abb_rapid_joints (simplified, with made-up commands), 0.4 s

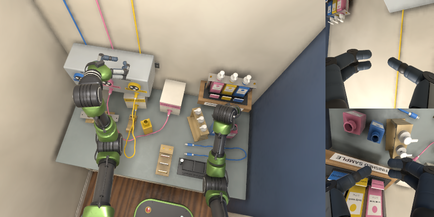R joints -6 39 94 -32 -101 -123, 706 -195 1081, 21 11 -97, -48 88 0, 29, tips 0 -23 129, 12 22 130, -12 22 130. L joints 12 61 112 -2 -104 -109, 706 284 1439, 77 -43 -47, 48 88 0, 29, tips 0 23 129, 12 -22 130, -12 -23 130. Torso joints 616. Base. Camera 249 27 2173, 37 8 -93, 19 -98 -1
T_ROB_R: MoveAbsJ [-6.2,39.4,93.7,-32.2,-101.5,-123.3], v10, fine, tool0;
T_ROB_R: g_MoveTo 28.5;
T_ROB_R: Set_thumb [0.0,-23.4,129.4];
T_ROB_R: Set_index [11.5,22.3,130.2];
T_ROB_R: Set_middle [-11.5,22.2,130.3];
T_ROB_L: MoveAbsJ [12.4,61.2,112.2,-2.3,-104.4,-108.5], v10, fine, tool0;
T_ROB_L: g_MoveTo 28.7;
T_ROB_L: Set_thumb [0.0,23.3,129.4];
T_ROB_L: Set_index [11.5,-22.5,130.4];
T_ROB_L: Set_middle [-11.5,-22.5,130.3];
Set_torso [616.0];
Set_base [0.0,0.0,0.0];

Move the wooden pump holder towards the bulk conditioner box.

T_ROB_R: MoveAbsJ [-6.2,39.4,93.7,-32.3,-101.5,-123.3], v20, fine, tool0;
T_ROB_R: g_MoveTo 28.3;
T_ROB_R: Set_thumb [0.0,-23.6,129.1];
T_ROB_R: Set_index [11.5,22.2,130.2];
T_ROB_R: Set_middle [-11.5,22.8,130.1];
T_ROB_L: MoveAbsJ [12.5,61.2,112.2,-2.2,-104.4,-108.5], v30, fine, tool0;
T_ROB_L: g_MoveTo 28.6;
T_ROB_L: Set_thumb [0.0,23.6,129.3];
T_ROB_L: Set_index [11.5,-22.7,130.3];
T_ROB_L: Set_middle [-11.5,-22.4,130.4];
Set_base [0.0,-0.7,0.0];
